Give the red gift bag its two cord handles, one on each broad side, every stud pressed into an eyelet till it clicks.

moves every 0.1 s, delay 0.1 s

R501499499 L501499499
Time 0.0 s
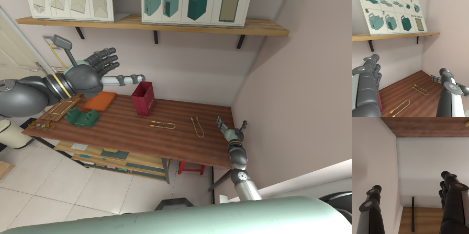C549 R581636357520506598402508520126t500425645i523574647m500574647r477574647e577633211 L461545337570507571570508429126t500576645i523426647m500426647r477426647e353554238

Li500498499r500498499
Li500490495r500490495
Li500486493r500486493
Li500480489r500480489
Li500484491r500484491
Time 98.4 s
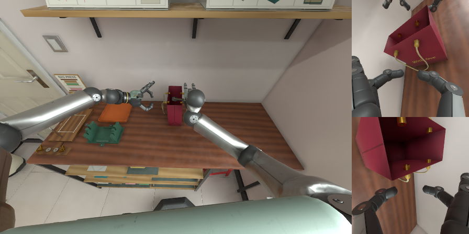C549 R519618381498570571502429570052t500464633i523601630m500533634r477601630e575617294 L465621386577548542499567426026t500523629i523397629m500479631r477397629e377569287

R522485503499490511500t500501499i500501499
R519486505499489511500 L500500499
R517486507499489510500
R515486507500490510500e456486510
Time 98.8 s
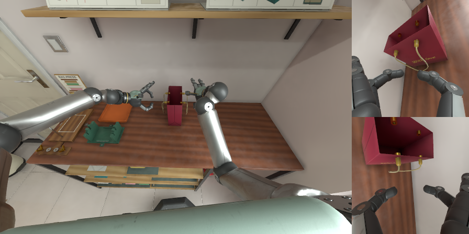C549 R528612383474569567502431572052t500464633i523602629m500534634r477602629e550627282 L465622386577548542499567426026t500523629i523397629m500479631r477397629e378569287

R513487506500490511500e465482516
R508491504500491510500e474483515
R504495501500495506500
R502497499500498502500
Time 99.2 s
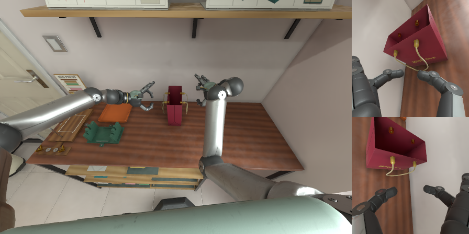C549 R532608385455564562502431573052t500464632i523602629m500534634r477602629e535621287 L465622386577548542499567426026t500523629i523397629m500479631r477397629e377569287

hold
R501499499
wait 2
L502499500
hold
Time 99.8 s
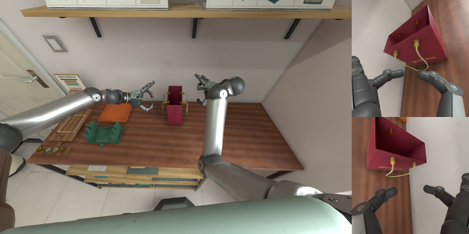C549 R532608385454564562502432573052t500464632i523602629m500534634r477602629e534620288 L465622386577548542499567426026t500523629i523397629m500479631r477397629e377569287

hold
hold
hold
hold
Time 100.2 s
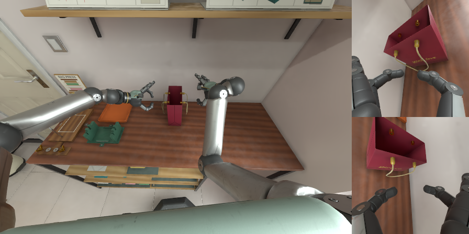C549 R532608385455564562502431573052t500464632i523602629m500534634r477602629e534621288 L466622386577548542499567426026t500523629i523397629m500479631r477397629e378569287

hold
hold
hold
hold
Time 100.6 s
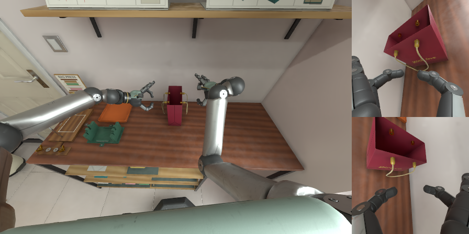C549 R532608385455564562502431573052t500464632i523602629m500534634r477602629e534621288 L466622386577548542499567426026t500523629i523397629m500479631r477397629e378569287

done
